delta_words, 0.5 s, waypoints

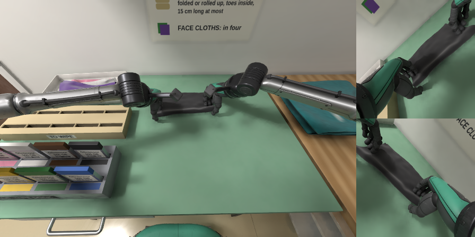R 127 400 391, -4 100 0, -33 -1 94, 39, tips 15 20 124, 21 74 126, 4 74 125, -12 75 122, -27 77 110. L -78 401 364, 3 100 2, -8 2 -100, 39, tips 15 -20 124, 21 -74 125, 4 -74 125, -12 -75 121, -27 -77 109. Base. Head 0 38. Camera 1217, 0 77 64, 100 0 0

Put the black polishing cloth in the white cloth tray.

R left 1 down 2 away 3 tipaway 0 close 5t500501500i500496499m500498500r500498500l500500500 L down 2 away 3 tipaway 0 close 4t500499500i500502500m500503500r500502500l500503500 B500500500
